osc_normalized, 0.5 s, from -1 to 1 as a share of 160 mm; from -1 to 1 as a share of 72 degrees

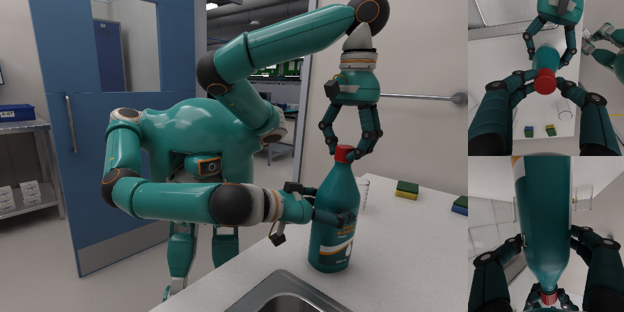R 425 326 1049, -40 89 -21, -91 -41 0, 62, tips 0 -40 145, 12 39 146, -12 40 146. L 419 334 1170, 0 0 -100, -82 -58 0, 25, tips 0 22 145, 12 -21 146, -12 -20 146. Camera 905 120 1299, -96 0 -29, -1 100 2

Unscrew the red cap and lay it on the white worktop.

[0.000, 0.000, 0.000, 0.000, 0.000, 0.000, 0.25, 0.000, 0.000, 0.000, 0.000, 0.000, 0.000, 0.000, 0.000, 0.000, 0.005, -0.015, 0.006, 0.006, 0.005, 0.768, 0.84, 0.000, 0.000, 0.000, 0.000, 0.000, 0.000, 0.000, 0.000, 0.000]
